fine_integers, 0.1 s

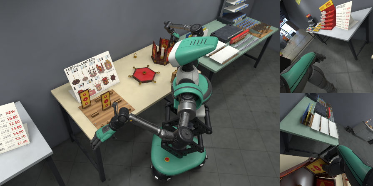R 123 -763 184, 8 0 -100, -91 -40 -8, 2, tips 15 36 125, 23 53 125, 7 52 125, -10 43 56, -22 42 51. L 494 554 330, 1 0 -100, -89 -45 -1, 96, tips 15 12 123, 21 -106 124, 4 -106 125, -13 -107 122, -28 -104 102. Base. Camera 253 1182 1323, 7 -72 -69, -99 -12 3
12256,-76292,18354,-25927,16881,-1058,154,1460,3620,12462,2308,5340,12506,660,5208,12490,-995,4319,5611,-2179,4176,5083,49374,55371,33019,-26665,16488,-140,9600,1509,1200,12309,2107,-10571,12422,399,-10625,12528,-1252,-10686,12156,-2815,-10441,10220,0,0,0

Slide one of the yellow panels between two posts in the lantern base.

12196,-76364,18625,-25924,16874,-1051,39,1810,4821,12077,2202,4826,12309,567,4623,12205,-1006,4343,5601,-2140,4176,5077,49396,55333,33035,-26662,16486,-134,9600,1509,1200,12309,2107,-10571,12422,399,-10625,12528,-1252,-10686,12156,-2815,-10441,10220,-6,-10,0
